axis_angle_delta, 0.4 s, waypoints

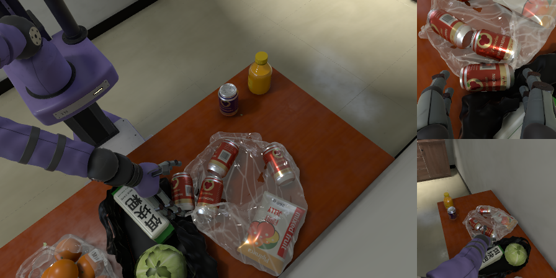R 588 84 809, 28 42 -86, 83 -55 0, 126, tips 19 -74 147, 18 74 147, -18 73 147, -18 -74 147. Camera 922 28 1629, -42 25 -87, 64 76 -9

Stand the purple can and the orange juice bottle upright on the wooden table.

position: 0.6 0.9 -3.7; rotation: -0.05 0.29 -0.95 0.2; gripper: 12.6; thumb: 0.0 0.0 0.0; index: 0.0 0.0 0.0; middle: 0.0 0.1 -0.1; ring: 0.0 0.0 0.0
